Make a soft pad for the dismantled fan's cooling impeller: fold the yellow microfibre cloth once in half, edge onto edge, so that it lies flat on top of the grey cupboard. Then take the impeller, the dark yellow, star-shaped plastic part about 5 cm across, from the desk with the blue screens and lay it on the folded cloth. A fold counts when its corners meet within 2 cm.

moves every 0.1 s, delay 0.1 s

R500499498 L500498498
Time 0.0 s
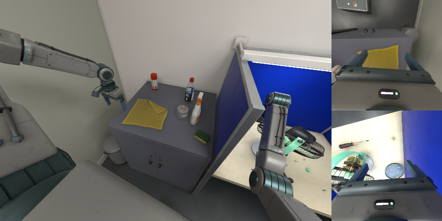C544 R626644352500600500410500543110e590622276 L427623378500600500410500543110e378516320

hold
L499498500501500500500
L497497503502501499500
L494496506503501498500
L491496509504502498500
L488495513505502497500
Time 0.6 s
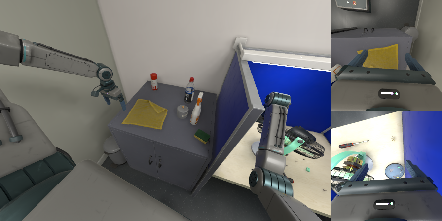C544 R626644352500600500410500543110e590622276 L425622380502600502410501544110e375519319

L486495516506503497500
L483495519507503497500
R501499499 L481495521508504497500
L478496522509504496500
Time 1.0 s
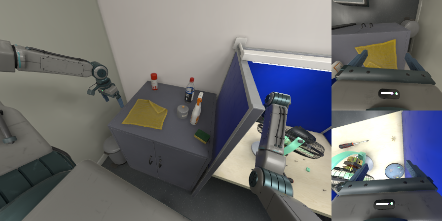C544 R626644352500600500410500543110e590622276 L420621386505599509412501547110e369526315

L476498523510505496500
L474500524511505496500
L472503524511504496500
L472506524511504497500
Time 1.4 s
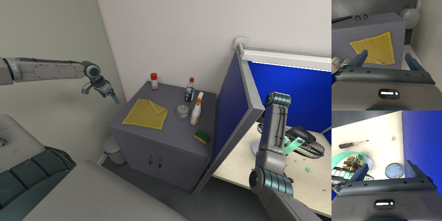C544 R626644352500600500410500543110e590622276 L412621396512597520415499552110e360542309

L473511523510504497500
L475515522510505498500e491556489
L478520520510505498500e494567489
L482526519510505498500
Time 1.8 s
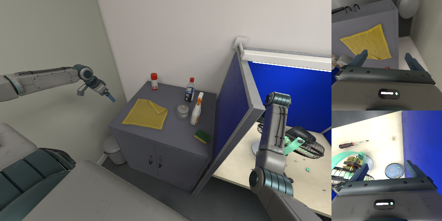C544 R626644352500600500410500543110e590622276 L402625405517593531418496557110e357561305

L487530518509506498500
R500499498 L494536517507506498500
L504540518506507498500
L513544518505507499500
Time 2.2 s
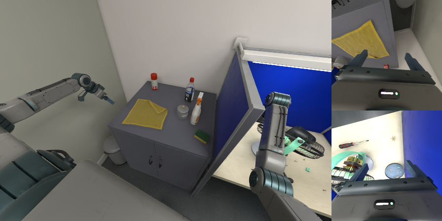C544 R626644352500600500410500543110e590622276 L398638412522590539422493562110e362586304

L522546518505508499500
L529546518504509500500
L536546518503511502500
L542544518501512504500
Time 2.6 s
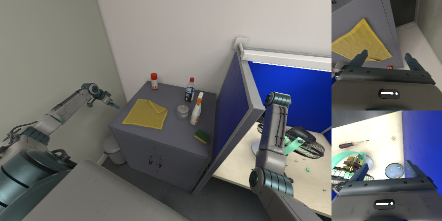C544 R626644352500600500410500543110e590622276 L405655419527587540429490570110e376609308

L547541518499514506500
L552537518497515508500
L557532516496517509500
L561525514495519510500
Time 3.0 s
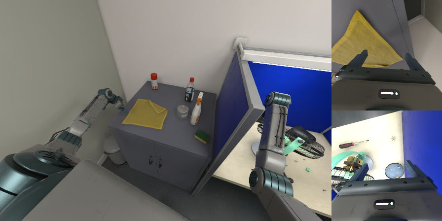C544 R626644352500600500410500543110e590622276 L422670426528590534443487581110e400623318

L563517511494520511500
L564509508493520511500
L564503505493520510500
L563497502493520509500
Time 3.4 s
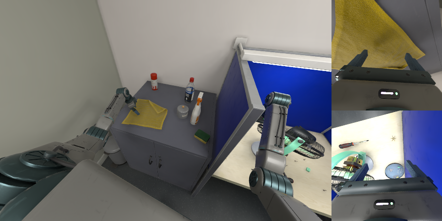C544 R626644352500600500410500543110e590622276 L446677430522596518470489595110e424625330

L560492500494520508500
L556489498494519508500
L551486497495518507500
L546485496495516507500
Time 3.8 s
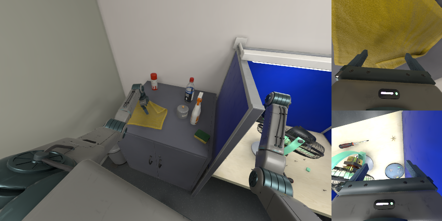C544 R626644352500600500410500543110e589622276 L464675431517598507491494599110e443620337

L539485496496514506500
L533486496497511505500
L525487496498509504500
L518490496499506502500
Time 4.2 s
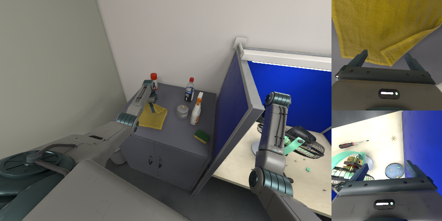C544 R626644352500600500410500543110e589622276 L478671430510599500508499600110e454614341

L510493497499504501500
L505496497
hold
hold
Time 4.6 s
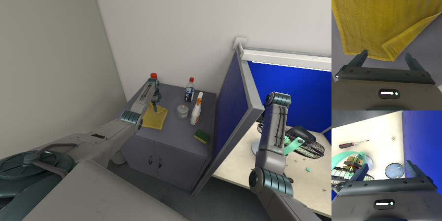C544 R626644352500600500410500543110e589622276 L482669430509600499513500599110e457613341

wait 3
L500497497
L500496497
hold
hold
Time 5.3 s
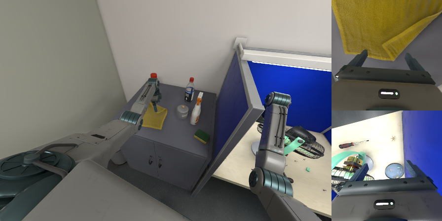C544 R626644352500600500410500543110e589622276 L482669429509600499513500599110e457614341

L500498498
hold
L500498498500500500460
L500501498500500500460
L499504497500500500460
L499508496500500500460
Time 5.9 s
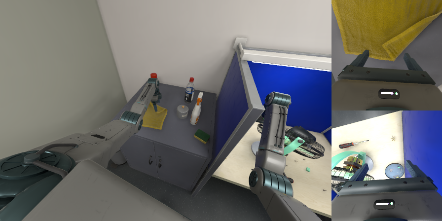C544 R626644352500600500410500543110e589622276 L482670429509600499513500599071e456614341

L500511496500500500460
L500513496501500500462
L500513496
L499513496
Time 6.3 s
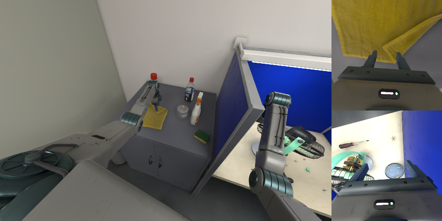C544 R626644352500600500410500543110e589622276 L482674428509600499513500599034e456616340

L499512496500500501500
L500512496
L500512496
L500511497
